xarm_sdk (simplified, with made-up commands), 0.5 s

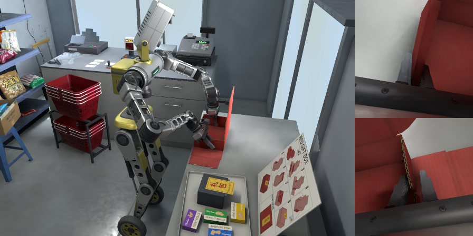R 483 -143 895, 71 2 -71, 2 -100 -1, 23. L 457 99 887, 21 4 -98, 2 -100 -4, 9. Base. Camera 683 -1457 1801, -25 83 -49, 96 30 1
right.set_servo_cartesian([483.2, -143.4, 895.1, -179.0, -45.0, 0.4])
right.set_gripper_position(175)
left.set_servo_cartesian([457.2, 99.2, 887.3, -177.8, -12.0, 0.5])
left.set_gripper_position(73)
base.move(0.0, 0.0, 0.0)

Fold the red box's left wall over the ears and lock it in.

right.set_servo_cartesian([474.6, -146.9, 941.8, -180.0, -37.6, 0.9])
right.set_gripper_position(235)
left.set_servo_cartesian([458.3, 99.0, 887.2, -179.1, -11.7, 0.7])
left.set_gripper_position(58)
